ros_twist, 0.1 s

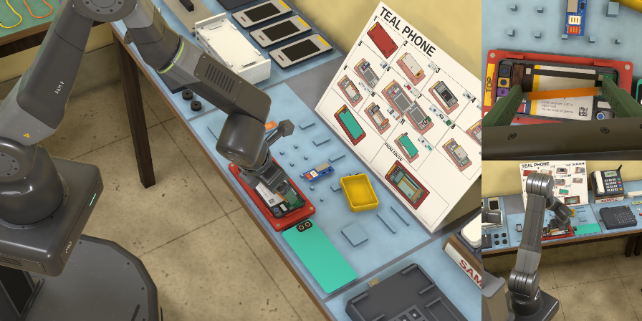R 562 150 34, 24 35 -91, 82 -58 0, 103. Base. Camera 696 -681 1087, -16 63 -76, 97 24 0

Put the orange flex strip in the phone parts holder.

twist: {linear: {x: 0.076, y: -0.022, z: 0.046}, angular: {x: 0.00, y: 0.00, z: 0.00}}
gripper: {position: 0.101}
cmd_vel: {linear: {x: 0.000, y: 0.000}, angular: {z: 0.00}}
